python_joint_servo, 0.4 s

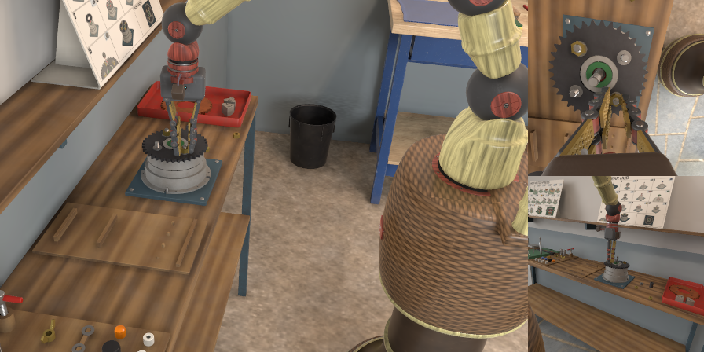R joints 1 26 28 77 2 50 78, 659 23 122, 0 0 -100, -99 -16 0, 16. Torso joints 246. Base. Camera 373 1166 800, 7 -84 -54, -99 -12 6
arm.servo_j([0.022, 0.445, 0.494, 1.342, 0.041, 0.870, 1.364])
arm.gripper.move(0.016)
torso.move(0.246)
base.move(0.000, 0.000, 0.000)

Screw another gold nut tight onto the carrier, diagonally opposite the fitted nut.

arm.servo_j([0.023, 0.436, 0.497, 1.350, 0.042, 0.862, 1.359])
arm.gripper.move(0.008)
